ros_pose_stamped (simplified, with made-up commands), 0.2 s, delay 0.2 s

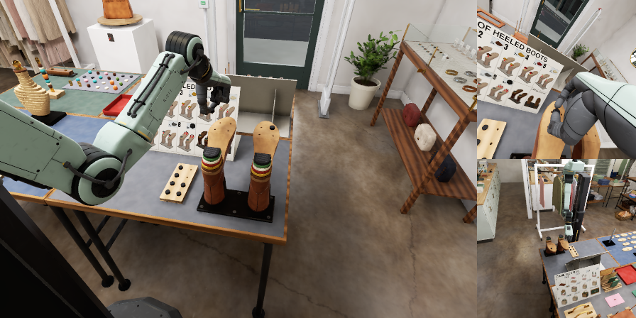R 155 619 286, 0 0 -100, 13 99 0, 4, tips 22 38 129, 25 69 131, 8 54 76, -13 52 67. Base. Camera 500 -42 714, -27 71 -65, 93 36 1
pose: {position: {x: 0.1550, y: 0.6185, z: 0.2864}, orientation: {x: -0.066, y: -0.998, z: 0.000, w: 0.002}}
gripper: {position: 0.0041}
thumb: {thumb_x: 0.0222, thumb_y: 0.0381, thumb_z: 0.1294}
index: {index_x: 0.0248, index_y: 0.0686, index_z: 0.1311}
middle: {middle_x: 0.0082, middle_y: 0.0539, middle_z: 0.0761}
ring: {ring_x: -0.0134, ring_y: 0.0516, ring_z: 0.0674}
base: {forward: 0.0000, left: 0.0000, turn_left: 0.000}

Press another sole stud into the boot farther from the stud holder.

pose: {position: {x: 0.2153, y: 0.6371, z: 0.2812}, orientation: {x: -0.067, y: -0.998, z: -0.001, w: 0.001}}
gripper: {position: 0.0000}
thumb: {thumb_x: 0.0231, thumb_y: 0.0467, thumb_z: 0.1258}
index: {index_x: 0.0264, index_y: 0.0607, index_z: 0.1268}
middle: {middle_x: 0.0083, middle_y: 0.0531, middle_z: 0.0768}
ring: {ring_x: -0.0133, ring_y: 0.0507, ring_z: 0.0679}
base: {forward: -0.0001, left: 0.0000, turn_left: 0.000}
